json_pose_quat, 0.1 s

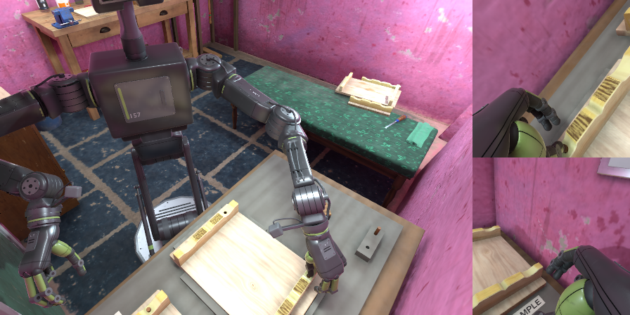R 561 -244 178, 41 30 -86, 83 -50 23, 56, tips 15 11 124, 23 82 125, 7 82 126, -10 40 66, -22 39 60. L 697 307 86, 1 0 -100, -99 -15 -1, 22, tips 14 -28 123, 24 -65 126, 7 -65 125, -10 -40 66, -21 -39 60. Base. Camera 910 17 797, -68 24 -69, 32 95 1
{"right": {"position": [0.561, -0.244, 0.178], "rotation": [0.023, -0.825, -0.499, -0.265], "gripper": 0.056, "thumb": [0.015, 0.011, 0.124], "index": [0.023, 0.082, 0.125], "middle": [0.007, 0.082, 0.126], "ring": [-0.010, 0.040, 0.066], "little": [-0.022, 0.039, 0.060]}, "left": {"position": [0.697, 0.307, 0.086], "rotation": [0.002, -0.759, 0.652, -0.006], "gripper": 0.022, "thumb": [0.014, -0.028, 0.123], "index": [0.024, -0.065, 0.126], "middle": [0.007, -0.065, 0.125], "ring": [-0.010, -0.040, 0.066], "little": [-0.021, -0.039, 0.060]}, "base": [0.000, 0.000, 0.000]}

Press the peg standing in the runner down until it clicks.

{"right": {"position": [0.562, -0.244, 0.178], "rotation": [0.023, -0.825, -0.499, -0.263], "index": [0.024, 0.082, 0.126]}, "left": {"position": [0.695, 0.309, 0.069], "rotation": [0.004, -0.760, 0.650, -0.002], "gripper": 0.023, "thumb": [0.016, -0.027, 0.124], "middle": [0.006, -0.065, 0.125]}}
